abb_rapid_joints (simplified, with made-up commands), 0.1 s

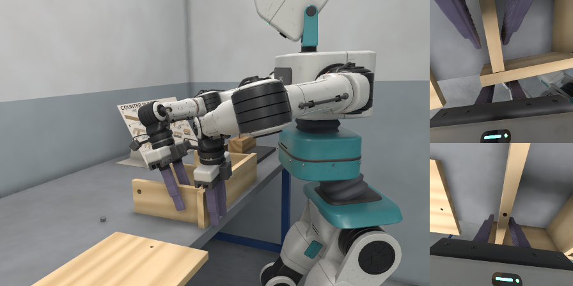R joints 76 -3 -79 59 -88 93 -90, 434 89 53, -30 15 -94, -46 -89 1, 44. L joints 89 44 -106 121 -92 69 -132, 343 124 22, -8 -15 -99, -46 -87 17, 36. Torso joints 314. Base. Camera 387 1010 420, -4 -98 -21, -100 5 -3
T_ROB_R: MoveAbsJ [76.3,-3.3,-79.4,59.4,-87.7,93.2,-90.5], v10, fine, tool0;
T_ROB_R: g_MoveTo 43.8;
T_ROB_L: MoveAbsJ [89.3,44.4,-105.8,121.4,-92.3,68.9,-131.7], v10, fine, tool0;
T_ROB_L: g_MoveTo 35.8;
Set_torso [314.3];
Set_base [0.0,0.0,0.0];

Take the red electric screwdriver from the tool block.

T_ROB_R: MoveAbsJ [78.0,-3.2,-78.5,60.0,-86.6,94.9,-89.6], v150, fine, tool0;
T_ROB_L: MoveAbsJ [89.3,45.4,-106.0,122.9,-92.8,69.0,-131.1], v60, fine, tool0;
Set_base [0.0,-0.1,0.0];
